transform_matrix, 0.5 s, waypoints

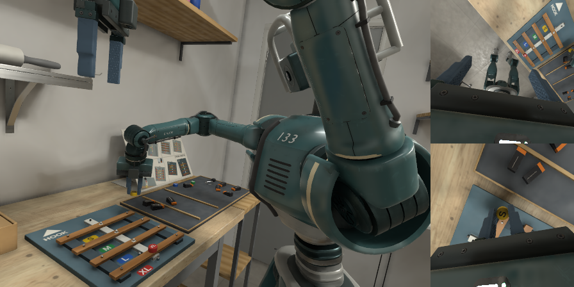R 487 -314 100, 3 -27 -96, -99 -10 0, 22. L 467 112 454, 0 0 -100, 0 -100 0, 110. Base. Camera 317 542 425, -11 -98 -15, -99 9 13
right matrix: 0.099 -0.995 0.026 0.487 -0.957 -0.102 -0.273 -0.314 0.275 0.002 -0.962 0.100; gripper: 0.022
left matrix: 1.000 0.002 0.002 0.467 0.002 -1.000 0.000 0.112 0.002 0.000 -1.000 0.454; gripper: 0.110
base: 0.000 0.000 0.000

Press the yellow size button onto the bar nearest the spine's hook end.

right matrix: -0.068 -0.998 -0.016 0.548 -0.961 0.070 -0.269 -0.197 0.270 -0.003 -0.963 0.082; gripper: 0.014
left matrix: 1.000 0.001 0.000 0.467 0.001 -1.000 -0.001 0.112 0.000 0.001 -1.000 0.454
